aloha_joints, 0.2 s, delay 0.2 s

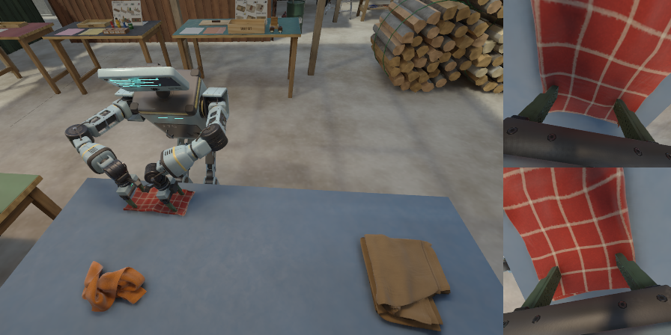R joints 123 25 -98 89 -86 76 -27, 551 -79 815, 0 13 -99, 100 0 0, 88. L joints 133 17 -113 86 95 -86 -24, 552 129 816, 0 27 -96, -100 0 0, 90. Torso joints 328. Base. Camera 1163 612 1736, -68 -12 -72, -13 99 -4
[2.319, 0.299, -1.975, 1.497, 1.664, -1.494, -0.424, 0.81, 2.149, 0.436, -1.710, 1.551, -1.494, 1.324, -0.470, 0.80, 0.328, 0.000, 0.000, 0.000]

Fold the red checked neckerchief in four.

[2.314, 0.295, -1.976, 1.482, 1.645, -1.488, -0.493, 0.81, 2.150, 0.447, -1.715, 1.587, -1.504, 1.317, -0.384, 0.80, 0.328, 0.000, 0.000, 0.000]
